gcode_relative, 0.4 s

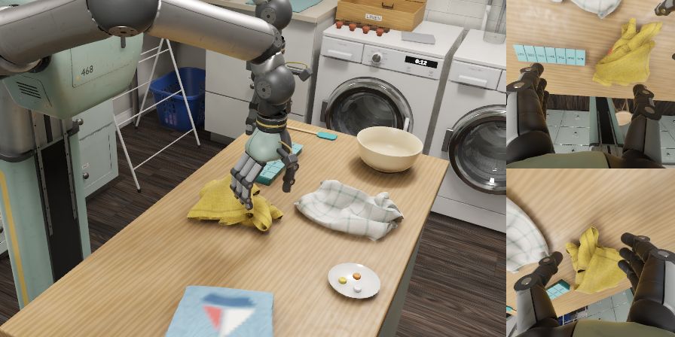R 546 -8 105, 0 0 -100, -54 -84 0, 86, tips 0 -52 145, 23 51 147, 0 51 147, -23 51 147. L 461 151 192, 0 0 -100, 0 -100 0, 126, tips 0 76 145, 23 -74 147, 0 -74 147, -23 -74 147. Base. Camera 926 -889 708, -37 79 -50, 89 45 6

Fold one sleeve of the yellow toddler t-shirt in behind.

T1 G91 G1 X1.1 Y0.1 Z-11.4 A0.0 B0.0 C0.0 S74.3
T1 M100 (thumb) 0.0 1.5 0.0
T1 M100 (index) 0.0 -5.8 0.0
T1 M100 (middle) 0.0 -5.8 0.0
T1 M100 (ring) 0.0 -5.8 0.0
